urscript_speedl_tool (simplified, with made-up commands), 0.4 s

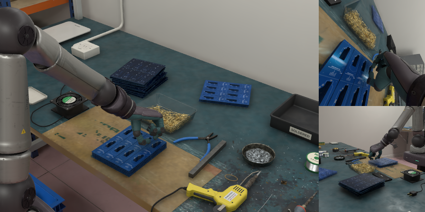R -22 790 1068, 29 92 -27, 75 -3 66, 4, tips 17 33 106, 18 61 108, 6 44 73, -10 41 63, -22 39 56. Base. Camera 821, 0 53 85, 100 1 0

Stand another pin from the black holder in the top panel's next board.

speedl(in_tool([0.002, 0.005, -0.039, 0.00, 0.00, 0.00]), a=5)
rq_move(242)
set_thumb([0.000, 0.000, 0.000])
set_index([0.000, 0.000, 0.000])
set_middle([0.001, -0.001, 0.007])
set_ring([0.000, -0.001, 0.003])
set_little([0.000, 0.000, 0.002])
set_base([0.000, 0.000, 0.000])
